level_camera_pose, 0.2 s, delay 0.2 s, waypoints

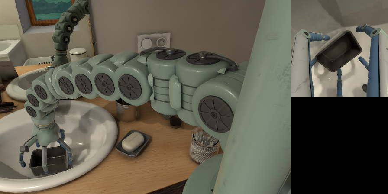R -373 690 608, -21 97 13, -19 -17 97, 122, tips 0 -57 191, 80 -26 191, 43 59 191, -43 59 192, -79 -26 192. Camera 1488, 0 56 83, 100 0 0
R407673402479597513481483597122t500500500i500500500m500500500r500500500l500500500

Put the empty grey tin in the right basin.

R407657398479597513481483597122i499501501
